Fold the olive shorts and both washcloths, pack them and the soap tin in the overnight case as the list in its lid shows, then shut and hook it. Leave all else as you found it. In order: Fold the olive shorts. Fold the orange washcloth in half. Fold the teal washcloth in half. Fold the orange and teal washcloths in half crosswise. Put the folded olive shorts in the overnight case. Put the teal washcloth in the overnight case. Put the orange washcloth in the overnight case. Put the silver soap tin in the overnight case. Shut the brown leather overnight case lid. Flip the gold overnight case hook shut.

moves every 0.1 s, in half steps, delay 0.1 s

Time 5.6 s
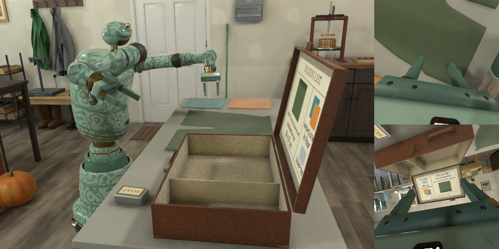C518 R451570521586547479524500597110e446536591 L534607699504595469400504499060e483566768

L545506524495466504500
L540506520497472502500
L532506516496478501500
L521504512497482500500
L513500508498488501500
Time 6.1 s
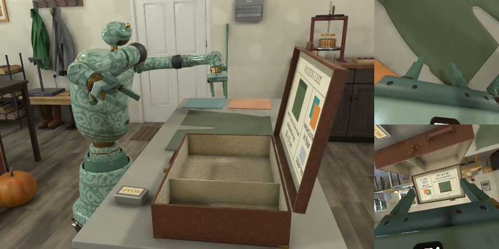C518 R451570521586547479524500597110e446536591 L544609704509594467403500474060e483567767

L505498504500496500500
hold
hold
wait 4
L497496500
hold
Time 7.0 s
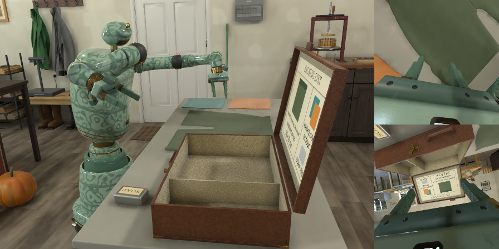C518 R451570521586547479524500597110e446536591 L545609704509594467404500473060e484567767

hold
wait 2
R496498498500500503500
R493500498501500504500
R490500497500500507500
R486500495499502508500
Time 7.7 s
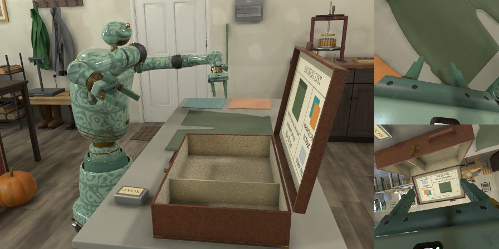C518 R450571521585549479524500597110e446536591 L545609704509594467404500473060e484567767

R485500493499502513500
R482500493499502516500e504514495
R479500491499502518500e505520494
R475498489499502523500e504520492
R472496488500504524500
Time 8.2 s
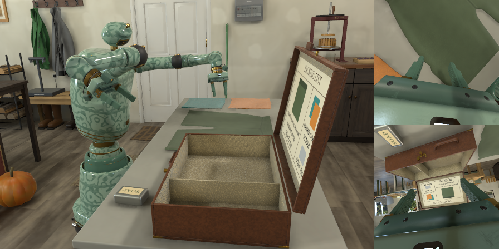C518 R445571519576560477526505597110e446540590 L545609704509594467404500473060e484568767

R467496489499504526500
R465496489498506531500e503522490 L498500501
R465492489499508536500e506528491
R463488490500508537500e505526494
R459486491498510538500e502526489
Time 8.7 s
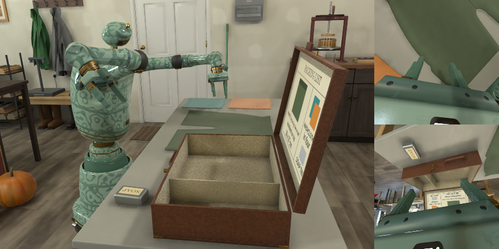C518 R436569516554579473528513595110e447545587 L545609704509594467404500473060e483567767

R456482490497512544500e504528492
R457476492495514548500e504530492
R459470495495516551500e503534490
R458464496495518554500e501538487
R460458500494520556500e499538488
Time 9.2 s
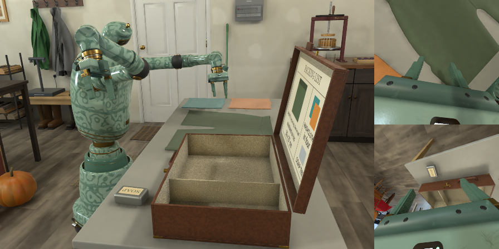C518 R425563514511593466531530590110e448553585 L545609704509594467404500473060e484567767

R466452505492522560500e499540488
R473444510487526564500e499542488
R481438514484528566500e499546491
R493432520481528569500e497542490
R506428525478530571500e493548490
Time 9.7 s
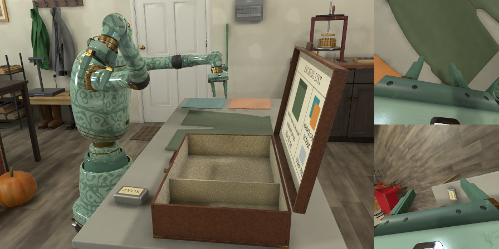C518 R418548516449577460525557578110e447564582 L545609704509594467404500473060e484567767

R524428532473530574500e492548489
R540430540469532580500e490552490
R551436552468534588500e482560486
R546446563474540596500e468570476
R520462567493552592500e446576467
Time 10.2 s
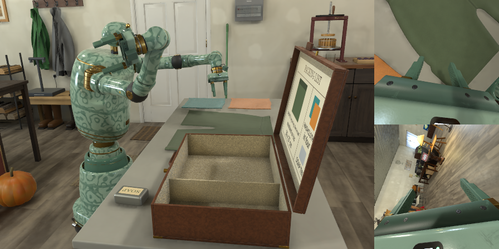C518 R428530527404507472490583555110e443580578 L545609704509594467404500473060e484567767

R489474570509566577500e430572459
R475478578518580561500e419562457
R484480591517590550500e410552459
R506488600508596539500e406538460
R529500608498600528500e403524462
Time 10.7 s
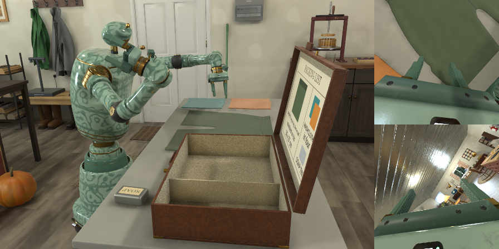C518 R427524549422446531485565575110e421595567 L545609704509594467404500473060e484567767

R547518609487600519500e400510464
R563538607473598510500e402496468
R574564605457594499500e407482471
R580588595444584491500e412470475
R581600580439574485500e423462479
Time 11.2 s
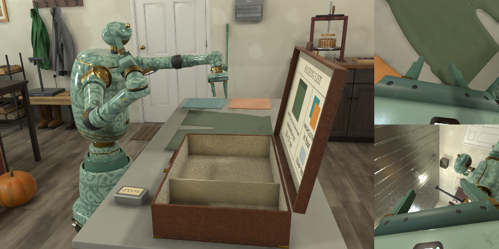C518 R444535577484455588537580547110e396594559 L545609704509594467404500473060e484567767

R579578557451564484500e439470488
R572526527481554487500e462488496
R561476502509548491500e477506502
R553446484526544496500e482516506
R544434468537542500500e483520507
